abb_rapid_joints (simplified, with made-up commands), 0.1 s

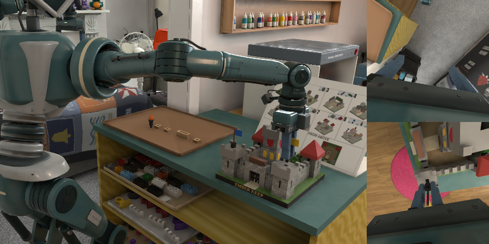R joints 64 120 -81 66 -75 81 -123, 83 -768 939, -3 -4 -100, 94 -35 -1, 15. L joints 127 42 -110 87 -63 98 -137, 478 233 1102, 0 0 -100, 0 100 0, 110. Torso joints 343. Base. Camera -820 -830 1322, 88 35 -33, 38 -93 2
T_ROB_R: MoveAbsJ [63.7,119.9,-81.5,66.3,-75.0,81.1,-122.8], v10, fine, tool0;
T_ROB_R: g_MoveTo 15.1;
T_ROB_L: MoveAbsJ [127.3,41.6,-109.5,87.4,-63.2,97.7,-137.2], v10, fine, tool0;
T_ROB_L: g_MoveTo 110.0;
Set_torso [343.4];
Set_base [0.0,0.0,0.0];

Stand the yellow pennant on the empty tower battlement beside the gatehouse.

T_ROB_R: MoveAbsJ [64.2,119.8,-82.5,66.3,-74.5,80.6,-123.0], v40, fine, tool0;
T_ROB_R: g_MoveTo 9.1;
Set_base [-0.2,-0.1,0.0];
